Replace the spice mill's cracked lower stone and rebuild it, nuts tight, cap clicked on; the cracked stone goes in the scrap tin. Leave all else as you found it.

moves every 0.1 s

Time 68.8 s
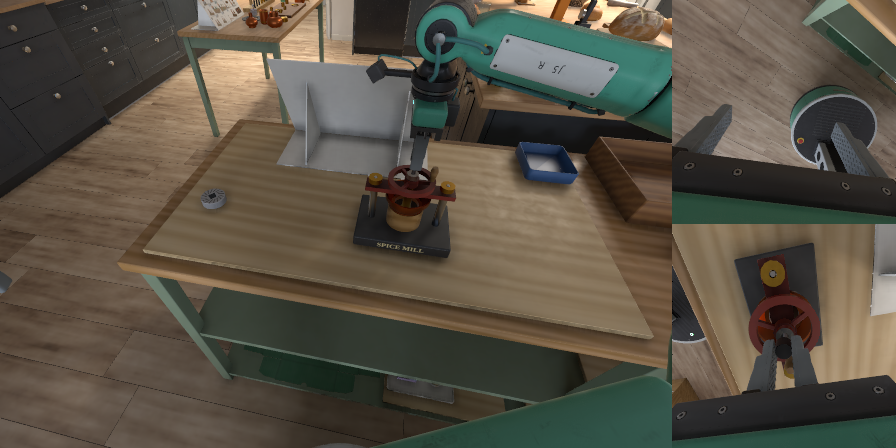C546 R536587374500600500519499598017e619544332 L377589305500600499598500521110e338556224

R502491503500498501500
R504484511500496500500
R507478521500493500500
R510484532500489500500
R512496540500486500500
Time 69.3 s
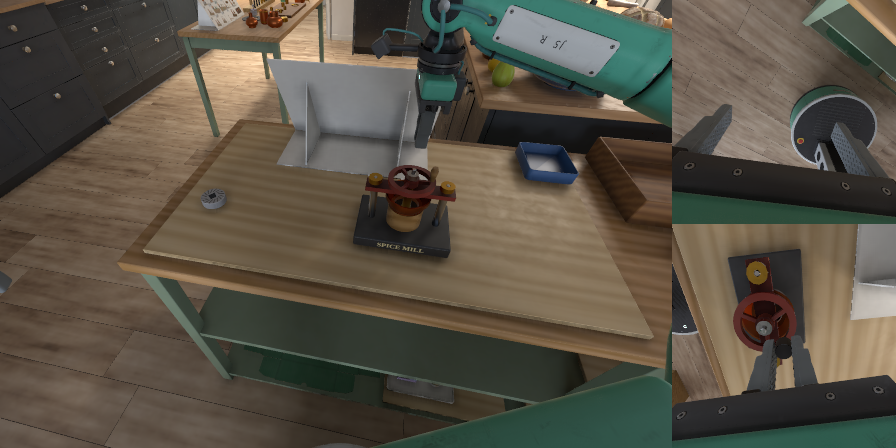C546 R538580381499600500510500599017e616542334 L377589305500600499598500521110e338556224

R512515538500483499500e488505509
R510532531501481500500e493512507
R508545522501480500500e497518505
R506551515501479500500
R504552510501479500500
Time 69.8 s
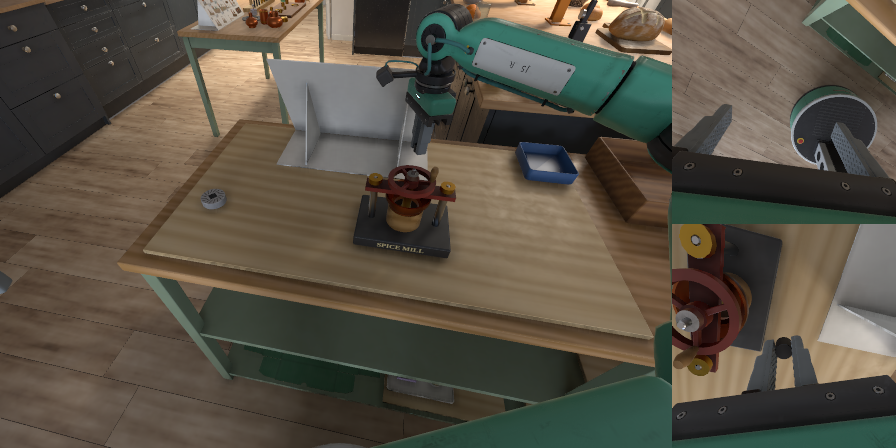C546 R543597398500600500474500596017e613549337 L377589305500600499598500521110e338556224

R503552507501481500500
R502551504500483500500
R501549502500485500500
R501542501500489500500
R501534500501492500500
